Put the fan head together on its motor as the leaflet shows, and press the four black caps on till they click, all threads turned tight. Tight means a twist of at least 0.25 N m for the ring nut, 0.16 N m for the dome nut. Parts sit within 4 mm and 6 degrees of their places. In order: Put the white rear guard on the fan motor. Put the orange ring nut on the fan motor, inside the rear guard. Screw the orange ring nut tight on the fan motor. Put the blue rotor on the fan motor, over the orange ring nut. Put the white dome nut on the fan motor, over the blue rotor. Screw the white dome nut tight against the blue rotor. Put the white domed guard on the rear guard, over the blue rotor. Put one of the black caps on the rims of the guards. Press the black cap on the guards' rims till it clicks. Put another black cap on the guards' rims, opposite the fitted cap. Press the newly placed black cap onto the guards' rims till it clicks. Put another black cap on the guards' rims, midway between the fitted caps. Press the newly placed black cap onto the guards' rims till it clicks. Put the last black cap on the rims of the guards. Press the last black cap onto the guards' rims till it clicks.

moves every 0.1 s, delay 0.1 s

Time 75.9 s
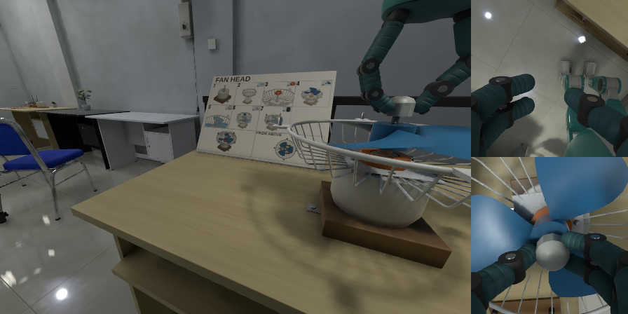C520 R552501305500600500411500546020t500482645i512518646m488519647e620455279 L427475280500600500599500512025t500522645i512479646m488479646e368438241

hold
R500501500
R500503500
R500504500
R500504500
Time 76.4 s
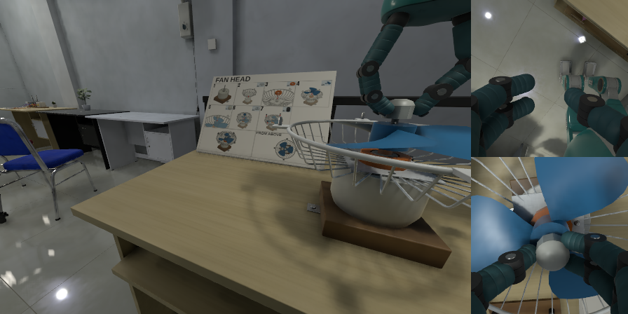C520 R552502305500600500411500546020t500482645i512518646m488519646e620455279 L427475280500600500599500512025t500522645i512479646m488479646e368438241

Rt500515494m500487495
Rt500517493i500489496m500485494
Rt500519492i500487495m500484494
Rt500520491m500483493
R500502500500503500500m500483494
R500502500500523500500
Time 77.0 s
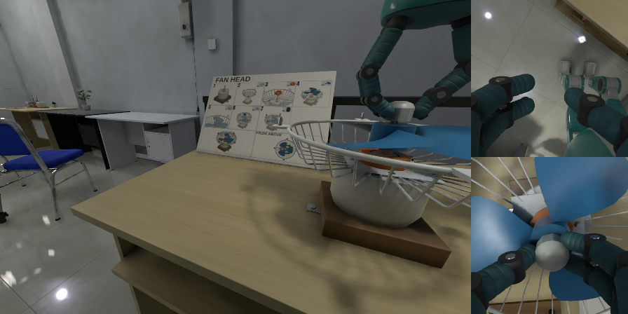C520 R552502305500600500411500546020t500481645i512517645m488519646e620455278 L427475280500600500599500512025t500522645i512479646m488479646e368439241

R499501500500545500500e499494499
R499501499500556500500
R499501499500558500500
R499501500500558501500
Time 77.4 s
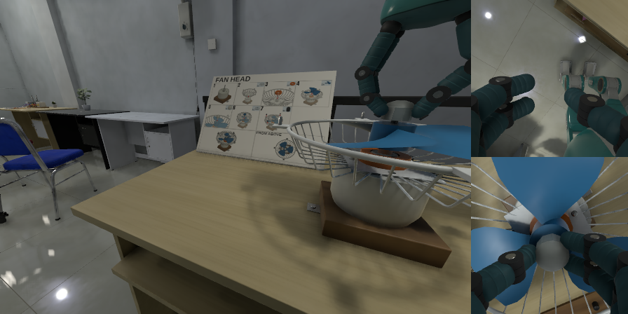C520 R551502305500600501448500585019t500482645i512517645m488519646e620453278 L427475281500600500599500512025t500522645i512479646m488479646e368438241

R498501500500557500500
R498501500499557500500
R498501500499557500500e500496500
R499501500500557500500
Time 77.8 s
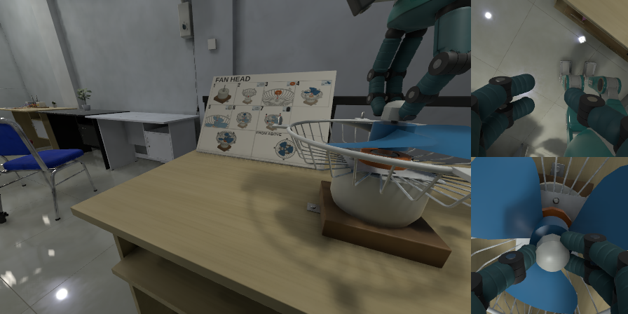C520 R551502305500600500530500595019t500482645i512517645m488519646e620453279 L427475281500600500599500512025t500522645i512479646m488479646e368438241

R499501500500557500500
R499501500500557500500
R499501500500557500500
R499501500500557500500e499496500
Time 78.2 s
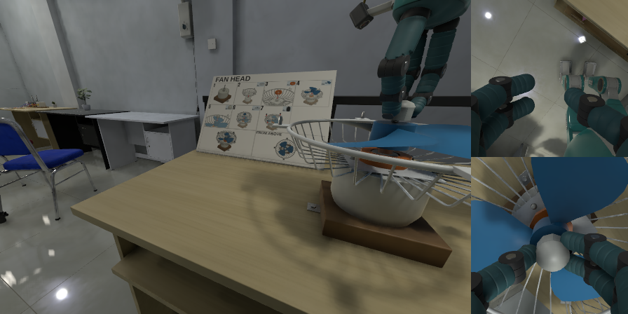C520 R551502306500600501591499541019t500482645i512517645m488519646e619451279 L427474281500600500599500512025t500522645i512479646m488479646e368438241

R499501500500557500500
R499501500500557501500
R499501500500557501500
R499501500500557500500e501497499
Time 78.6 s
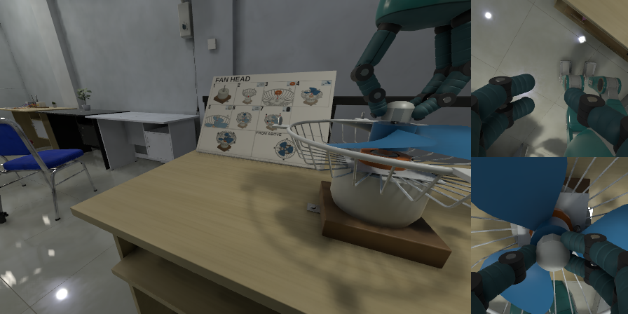C520 R551502306501600500591500459019t500482645i512518645m488519646e619451278 L427475281500600500599500512025t500522645i512479646m488479646e368438241

R499501500500557500500
R500501500500557500500
R500501500500557500500
R499501500500557500500e500494498
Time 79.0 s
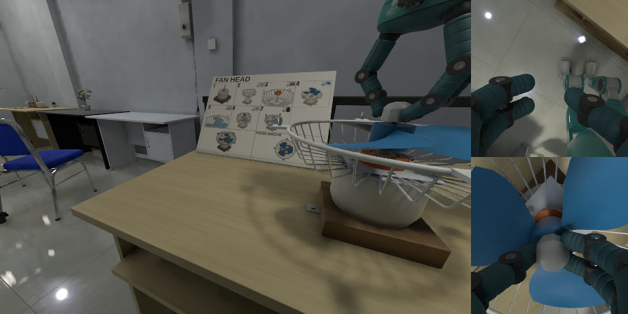C520 R551503306501600500530500405019t500482645i512517645m488519646e619450278 L427475280500600500599500512025t500522645i512479646m488479646e368439241

R499500500501557500500
R499500499501558500500
R499501499501558500500
R499501499500557500500
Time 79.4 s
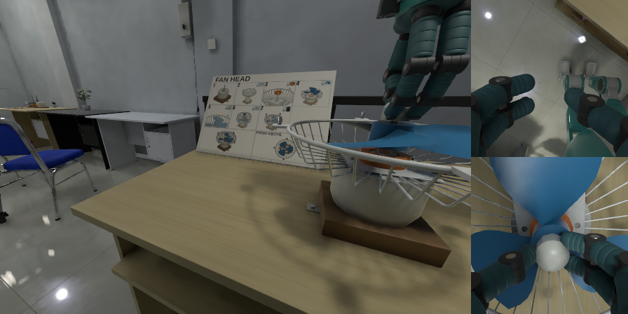C520 R552502306501600500449500414019t500482645i512517645m488519646e619448277 L427474281500600500599500512025t500522645i512479646m488479646e368438241

R499500499500557500500
R499500500500557500500
R499500500501553500500
R499500500501534500500e500495498
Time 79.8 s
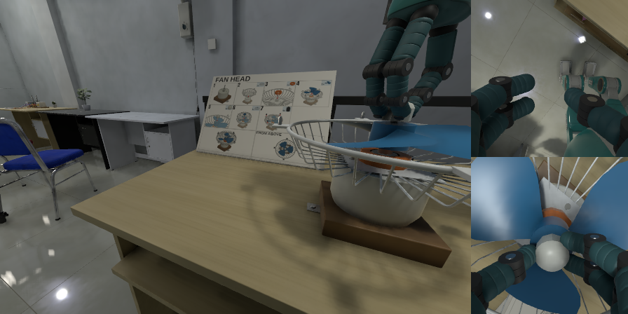C520 R552502305500600499402500481019t500482645i512517645m488519646e620447276 L427474281500600500599500512025t500522645i512479646m488479646e368438241

hold
R499500501500502500500
hold
Rt500515494i500491497m500486495
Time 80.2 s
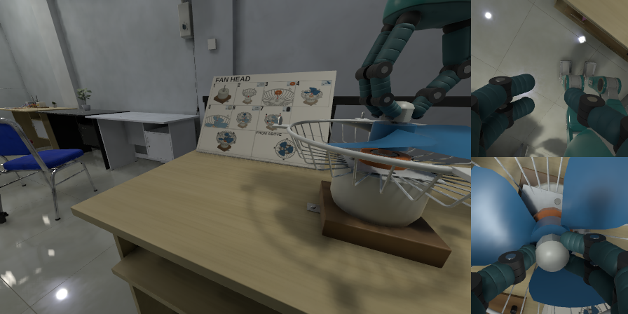C520 R552502305500600500401500512019t500482645i512517645m488519646e620446276 L427474281500600500599500512025t500522645i512479646m488479646e368438241

Rt500505498i500497499m500495498
Rt500499500i500501500m500501500
Rt500498500i500502500m500502500
Rt500498500i500504500m500504500
Rt500498500
Rm500502500
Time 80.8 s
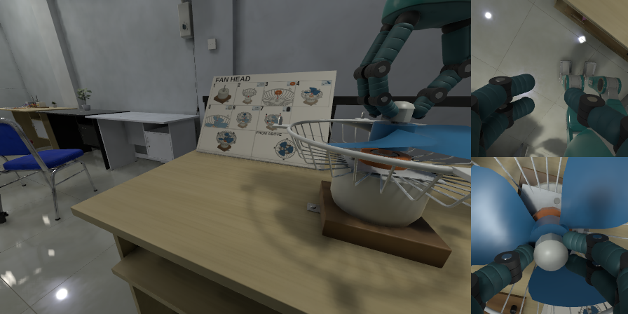C520 R551502305500600500401500511026t500478645i512520645m488522646e620446276 L427475281500600500599500512025t500522645i512479646m488479646e368438241

hold
R501500500500496500500
R500499500500476500500
R499497501500455500500t500499500
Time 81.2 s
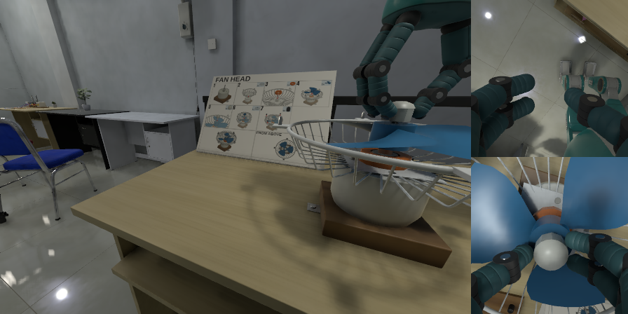C520 R552502305500600500400500505028t500477645i512521645m488523646e620446276 L427475281500600500599500512025t500522645i512479646m488479646e368438241

R499498501499445500500i500501501
R500499501500444500500t500498500i500502501m500501500
R500500501500443500500
R499500501500443500500e500500501
